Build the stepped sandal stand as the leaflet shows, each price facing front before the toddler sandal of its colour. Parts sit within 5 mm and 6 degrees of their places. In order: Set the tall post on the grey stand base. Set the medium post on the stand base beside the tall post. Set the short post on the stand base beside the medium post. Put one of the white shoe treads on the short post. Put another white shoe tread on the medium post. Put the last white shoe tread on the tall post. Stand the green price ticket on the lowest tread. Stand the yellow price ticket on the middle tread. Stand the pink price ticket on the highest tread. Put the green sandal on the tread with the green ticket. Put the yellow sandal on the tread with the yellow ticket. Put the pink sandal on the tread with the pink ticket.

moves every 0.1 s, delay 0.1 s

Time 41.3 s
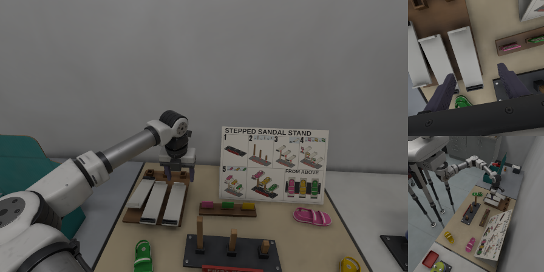C534 R475627376501600506600500491069e424574298

R454501531498500501500
R454500531498500501500
R455500531498500501500
R455501531
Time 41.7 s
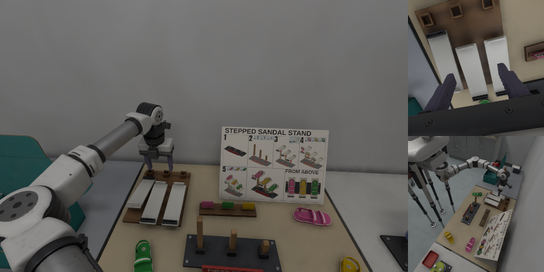C534 R455627389501600503600500490069e427574302

R458500529499501500500
R465500525499501500500
R477500517499500501500
R490500508
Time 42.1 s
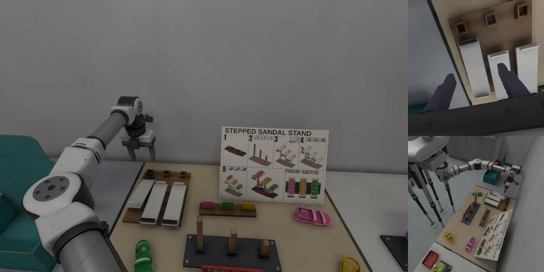C534 R437627401501600500599499490069e435575311

hold
hold
hold
R500510495499500500493
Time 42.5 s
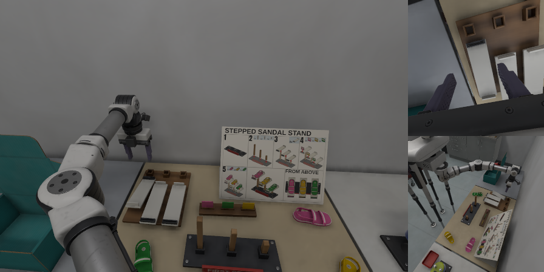C534 R434627403500600499599500490069e437575313

R500520488496500500500
R500529482494499501500
R501535480493499501500
R500539477493499501500
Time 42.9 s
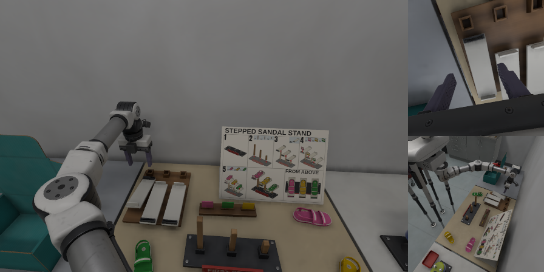C534 R434635398500600495600500490065e435578311

R500539477493500500500
R500537481494500500500
R500533486496500500500
R500526491498500500500
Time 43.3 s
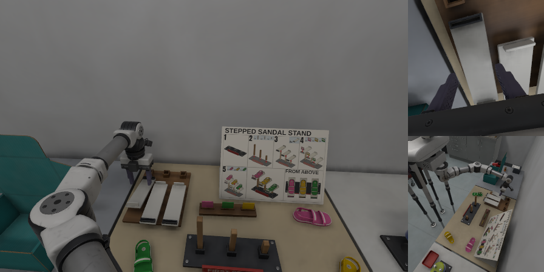C534 R434651389499599485600500491062e432585308

R500518495
R500509498
hold
hold
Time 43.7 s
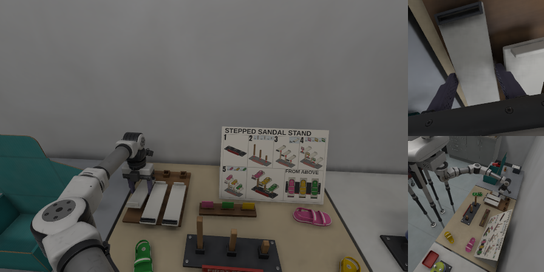C534 R434660386499599483600500491062e431589307

hold
R500500500500500500460
R500500500500500500460
R500500500500500500460
hold
R500500500500500500460
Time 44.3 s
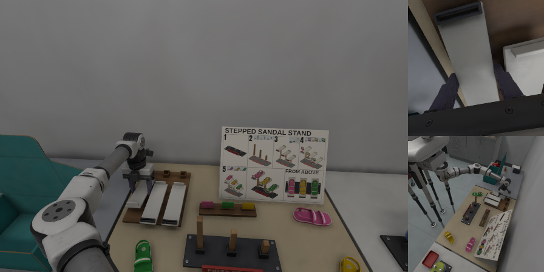C534 R434660386499599483600500491057e431590307

R500500500500500500490
R500493500500500500490
R500481500500500500490
R501473500500503500500
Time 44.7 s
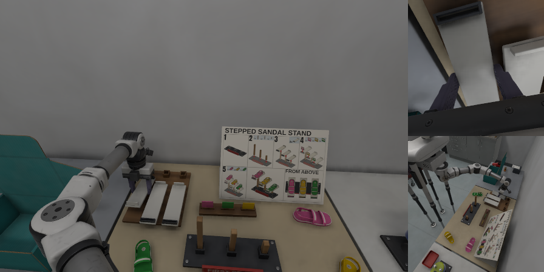C534 R434658386499599483600500491057e431589307

R502472499500510500500
R504474497501515500500
R508474496501517500500e494489492
R512474494501518500500
